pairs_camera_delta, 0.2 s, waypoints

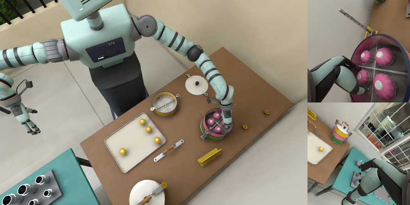R -511 82 752, 6 43 90, 36 83 -41, 81, tips 13 -10 103, 18 89 104, 3 90 105. L 391 109 943, 31 38 87, -10 -90 43, 27, tips 12 -12 104, 13 -66 105, 6 -37 58. Base. Camera 1020, -6 -42 -90

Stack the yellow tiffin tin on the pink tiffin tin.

R: position x=+0 y=+0 z=+0 rotation rx=+0.0 ry=+0.1 rz=+0.0 | L: position x=+0 y=+0 z=-1 grip=+2 thumb thumb_x=+0 thumb_y=+1 thumb_z=+0 index index_x=+0 index_y=-1 index_z=+0 middle middle_x=+0 middle_y=+0 middle_z=+3 | base forward=+0 left=+0 turn_left=+0.0
